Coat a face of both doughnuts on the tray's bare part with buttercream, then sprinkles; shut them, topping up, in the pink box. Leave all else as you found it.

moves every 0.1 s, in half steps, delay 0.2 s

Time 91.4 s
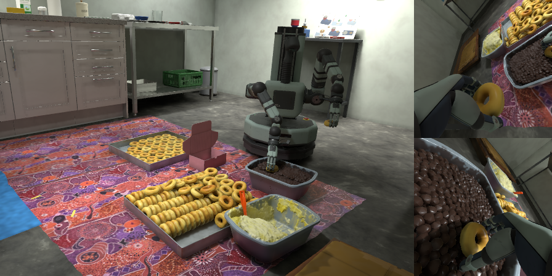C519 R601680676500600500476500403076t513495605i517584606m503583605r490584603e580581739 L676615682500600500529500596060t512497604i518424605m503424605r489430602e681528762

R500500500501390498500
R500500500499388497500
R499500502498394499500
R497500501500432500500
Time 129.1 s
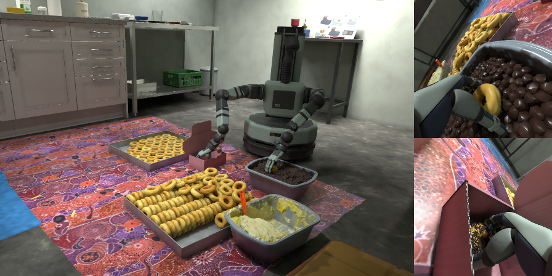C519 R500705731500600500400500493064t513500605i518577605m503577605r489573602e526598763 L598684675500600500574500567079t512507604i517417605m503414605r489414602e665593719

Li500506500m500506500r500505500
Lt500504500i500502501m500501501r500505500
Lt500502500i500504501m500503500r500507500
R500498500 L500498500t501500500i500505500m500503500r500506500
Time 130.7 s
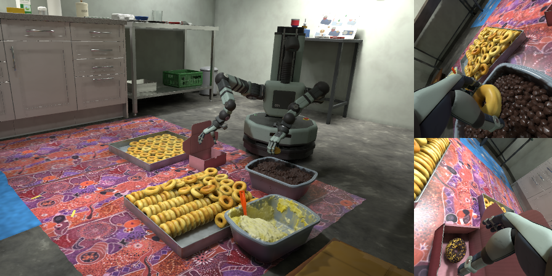C519 R507666725500600500400500493081t512490603i518588605m503589606r489590602e525573772 L598657675500600500574500568059t513499605i517428605m503427605r489430602e669574721

hold
Lt499499500
R500504500
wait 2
Li500501500
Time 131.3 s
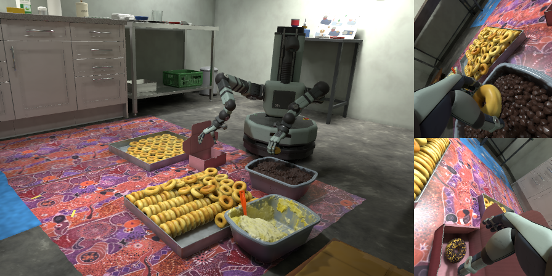C519 R507666725500600500400500493081t512489603i518588604m503589606r489590602e525573771 L598657675500600500574500568059t513500605i517429605m503428605r489432603e669574721

Lt500499500
hold
R512496496494494498500 L504496501505496504500
R534488489483484494500 L510490502513490511500r500502500
R549482484474478490500 L515484499518484515500
R552482481472476489500 L516484502520484516500
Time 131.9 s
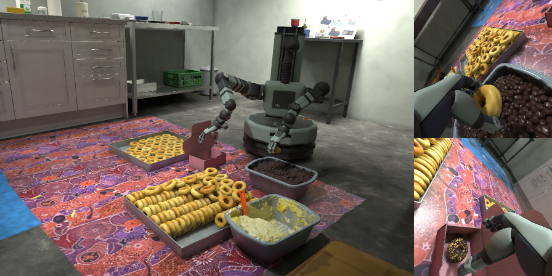C519 R509665724501600497401501490081t512489603i518588604m503589606r489590602e525573772 L598656676498600503572499569059t513501604i517429605m503428605r489432603e670574721

R552482481471474491500 L516484502522484515500
R554480482473474492500 L516484502521482517500
R554480482474476490500e473518550 L516484502521482517500
R553482479472476489500e472524551 L516486502521484517500
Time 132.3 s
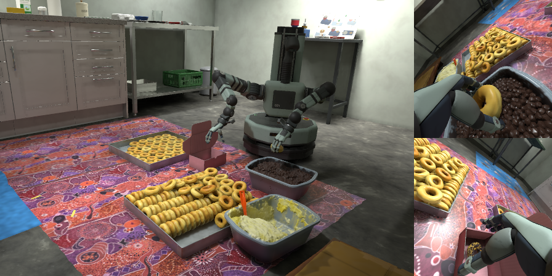C519 R520661720510597478404503471081t512489603i518588604m503589606r489590602e520571782 L601653676485597517564496577059t513501604i517429605m503428605r489433603e678574719

R552484481472474489500 L515486501521484517500
R554482482472474489500 L516486502521482517500
R552482481472474489500 L516484502522482515500
R552482481472474489500 L518486503520484514500
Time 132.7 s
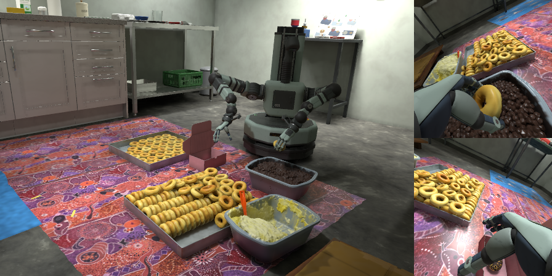C519 R532656715522590462411502454081t512489603i518588604m503589606r489590602e515576792 L604649677470591529554491584059t513501604i517429605m503428605r489433603e686575718

R552484481474476490500 L516486502520484516500
R552484481473476492500 L516486502521482517500
R554482482471474491500 L516486502521482517500
R552484481472474489500 L516486502521484517500
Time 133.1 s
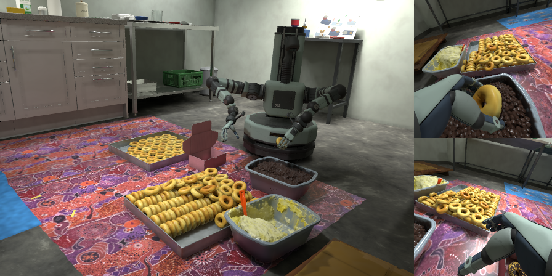C519 R544651711536579450421497438081t512489603i518588604m503589606r489590602e511583801 L607646678456582538544483588059t513501604i517429605m503428605r489433603e694577718

R553484479472474489500 L518488505521484517500
R553482479472474489500 L518488505521482517500
R552480481472474489500 L516486504520482516500
R552482481471476491500 L516486504520484516500
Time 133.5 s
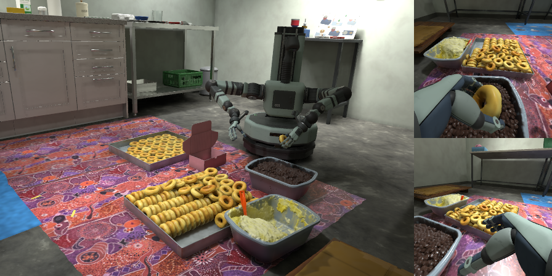C519 R556647706551565444434488426081t512489603i518588604m503589606r489590602e510590804 L611642679442569543535474590059t513501604i517429605m503428605r489433603e702580718

R551482479471476491500 L516488504521484517500e534520506
R553482477472474489500 L516488504521482517500e538524508
R553482477470474489500 L516486504521482517500
R553480477470476489500 L518486505521484517500
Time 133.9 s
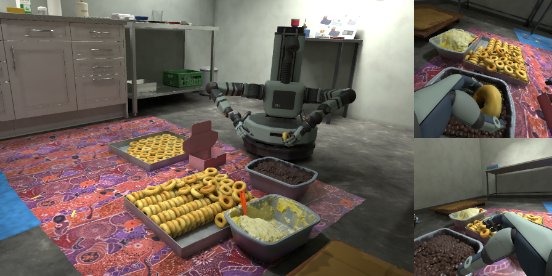C519 R568642702565550443447476419081t512489603i518588604m503589606r489590602e510592797 L613639680428554544528464589059t513501604i517429605m503428605r489433603e710583720

R553482479472476489500 L515488506522484515500
R553480477472474489500 L515486506520484514500
R553482477474474490500 L515486506520484516500
R553482477473476492500 L516488504521482517500
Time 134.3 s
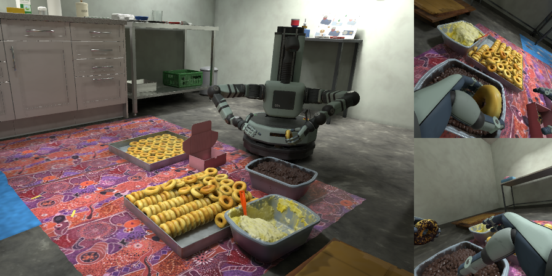C519 R580638698579533448460463416081t512489603i518588604m503589606r489590602e514596785 L616635681418538542521453586059t513501604i517429605m503428605r489433603e717587722

R553482477471476491500 L515488506521482517500
R553482477472474489500 L515486506520482516500
R553482477474474490500 L515486506520482516500
R554482476474476490500 L515486506521484517500
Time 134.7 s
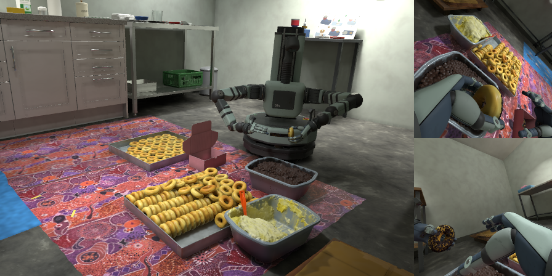C519 R592633693589518458473448419081t512489603i518588604m503589606r489590602e520602773 L619631682409522535517442580059t513501604i517429605m503428605r489433603e723590725

R554482476472476489500 L515488506521484517500
R554482476472476489500 L514486508521484517500
R541484481479482492500 L511488506517486513500
R521492491491492496500
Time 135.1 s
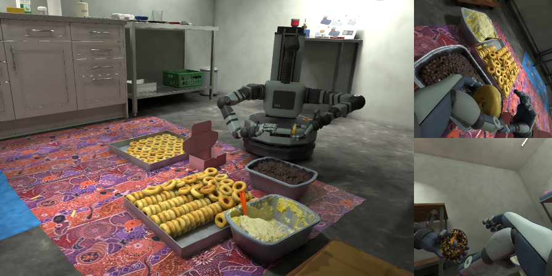C519 R603629689596504474483434427081t512489603i518588604m503589606r489590602e530609761 L622628683403505525515432572059t513501604i517429605m503428605r489433603e729593728

hold
hold
R497500501500500500500
hold
hold
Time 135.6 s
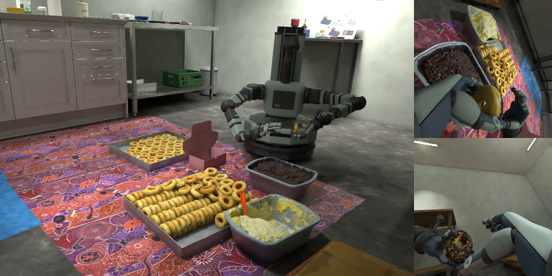C519 R608627687598500479485429431081t512489603i518588604m503589606r489590602e536614756 L623627683402500521515429569059t513500604i517429605m503428605r489433603e731594729

hold
hold
R500498500
hold
R498500499
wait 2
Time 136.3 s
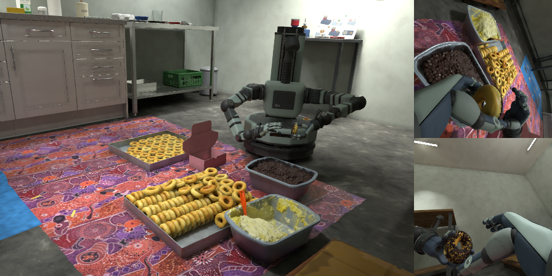C519 R608627687598500479485429431081t512489603i518588604m503589606r489590602e536613756 L623627683402500521515429569059t513500604i517429605m503428605r489433603e731594729

R524500494
R547500490
R556500487
R554500486
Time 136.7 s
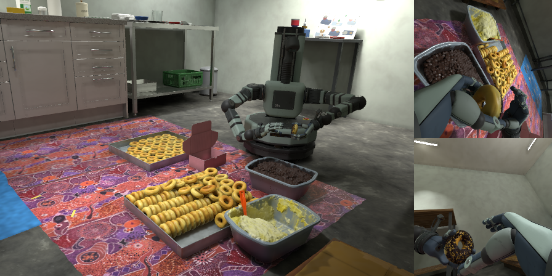C519 R609627687598500479485429431081t512489603i518588604m503589606r489590602e537614756 L623627683402500521515429569059t513500604i517429605m503428605r489433603e731594729

R547500488
R540500491
R533500493
R530500494e515508493
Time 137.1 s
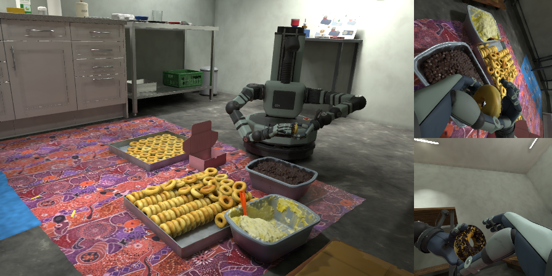C519 R621627684598500479485429431081t512489603i518588604m503589606r489590602e543615751 L623627683402500521515429569059t513500604i517429605m503428605r489433603e731594729

R519500496
hold
hold
Rt500502501i500498501m500499500r500498500
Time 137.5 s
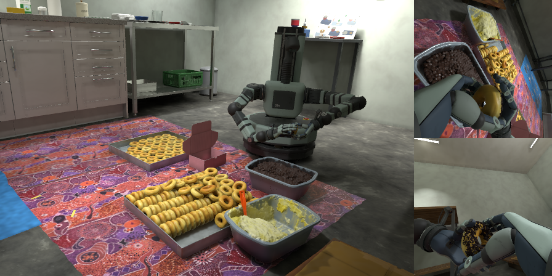C519 R627627683598500479485429431081t512489603i518588604m503589606r489590602e547616749 L623627683402500521515429569059t513500604i517429605m503428605r489433603e731594729

Rt500505502i500495501m500495500r500495500
Rt500508501i500492501m500492500r500492500
Rt500510501i500495500m500490500r500490500
Rt500505500i500496500m500496500r500496500
Rt500504500i500496500m500496500r500496500
Ri500498500m500499499r500495500
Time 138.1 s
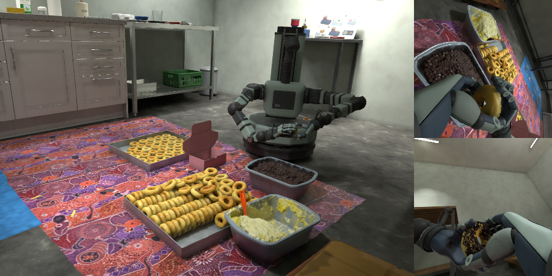C519 R627627683598500479485430431071t513497605i518581606m503582606r489582602e547616749 L623627683402500521515429569059t513500604i517429605m503428605r489433603e731594729

Rt500504501i500497501m500499500
Rt500504500i500497500m500499500r500496500
Rt500504500
hold
Rt500504500m500498500r500499500
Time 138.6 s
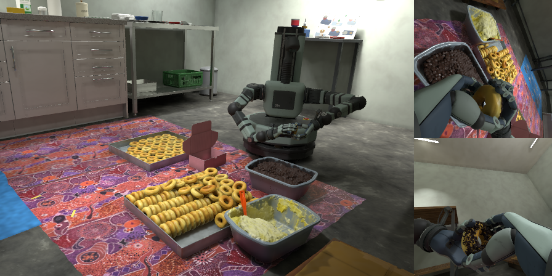C519 R627627683598500479485430431065t513501605i518578606m503579605r490574602e547616749 L623627683402500521515429569059t513501604i517429605m503428605r489433603e731594729

Ri500497500r500498500
Rt500504500m500498500
Rm500498500r500498500 Lt500501500i500497501m500496500r500496500
Rt500503500m500498500 Lt500505500i500489501m500490500r500488500
Rt500502500m500498500r500498500 Lt500507500i500488500m500485500r501481500
Lt500506500r501484499
Rr500498500 Li500493499
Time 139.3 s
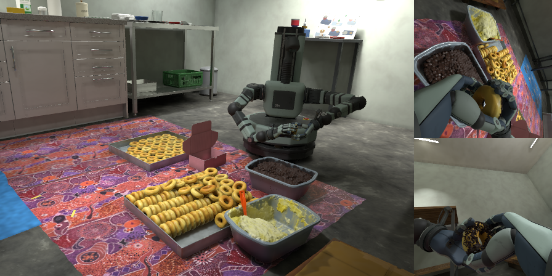C519 R627627683598500479485430431061t513503604i518577605m503577605r490572602e547616749 L623627683402500521515429569070t513504604i517421606m503422606r489425603e731594729

Rt500502500
hold
L504500500
L534500494t500502500i500498500m500498500r500497500
R495500502502502501500m500499500 L561500487498500499500t500497501i500503501m500501500r500502500
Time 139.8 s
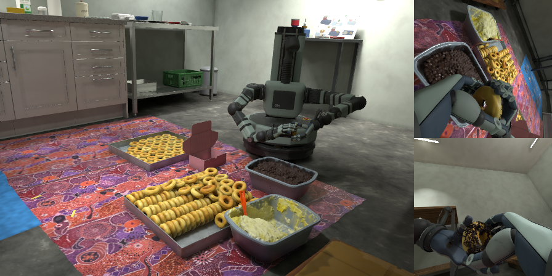C519 R627627683598500479485430431061t513502604i518576605m503576605r489571602e547616749 L623627683402500521515429569081t513508604i517412605m503413605r490413602e731594729

R475508516511510504500 L551498479488504493500t500496501i500503501m500501500r500505500
R452518531520518510500 L523498474478510485500t500492502i500504501r500507500
R439520537525524512500 L508496473473514481500t500499500i500501500m500502500r500501500
R439520537528524511500 L506496472471514480500t500498500i500503500m500505500r500503500
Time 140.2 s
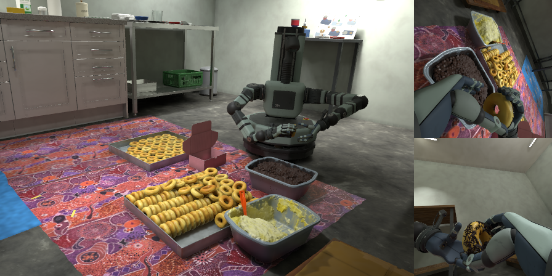C519 R625627684597502476484432429061t513502604i518576605m503576605r489571602e544615751 L632627680402503522514431571080t513507604i517415606m503413605r490414602e736593733

R441522537528524511500 L507496471470512482500t500495499i500504499m500508500r500505500
R439522537527524512500 L506496472470512482500t500491500i500505499m500510500r500507500
R440520535527524512500 L506496472473514481500t500490499m500511500r500508500
R439520532527524512500 L504496472473514481500t500490500i501504499m500511500r500509500
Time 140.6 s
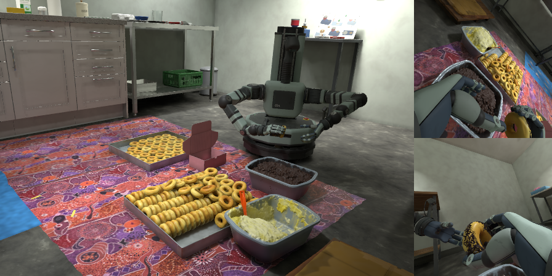C519 R613632690592514463477444421061t513502604i518576605m503576605r489571602e530606760 L634627675406519528513444582072t513503605i517421607m503416605r490417602e733589731

R439522530528524511500 L506498472471512480500t500490500i501507499m500511500r500511500
R438520528526524510500 L505496474471512480500t500495500i500509500m500505500r500506500e486488492
R437520525525524512500 L505496474471512480500t500497500i500510500m500505500r500505500
R436522521527524512500e472474558 L506498472472512483500t500497500i500505500m500505500r500505500
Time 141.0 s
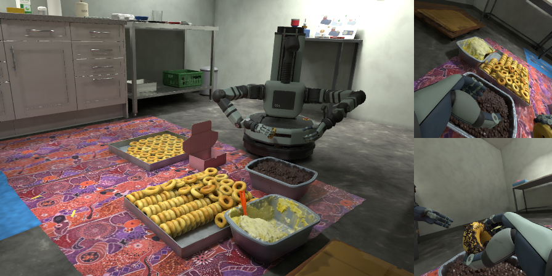C519 R598637698580533451465460415061t513502604i518576605m503576605r489571602e521600771 L636627669414539531516462591048t513490605i518428606m503431605r490430602e729585729

R437522519528524511500e475472555 L506498472472512483500i500505500m500505500
R435520518528526511500 L505496474471514480500t500496500i500504500m500504500r500505500
R437520515529524513500 L505496476471514480500t500496500
R436522512529524513500 L505496474471512480500t500496499
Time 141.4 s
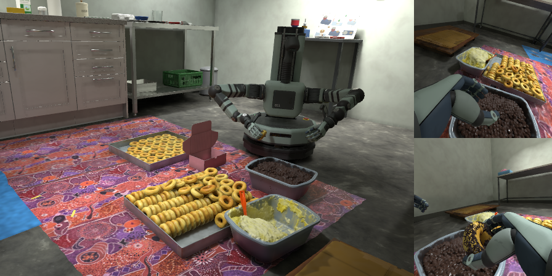C519 R584642702568550446453473416061t513502604i518576605m503576605r489571602e515594783 L638626663423556529521480596036t513486605i518437605m503438605r490436602e725582727

R436522512527524512500 L505500474471512480500t500499500
R435522514528526511500 L505498474473512481500t500499500
R435524518530526511500 L505498474472512483500
R436522521529524513500 L505498474470512482500
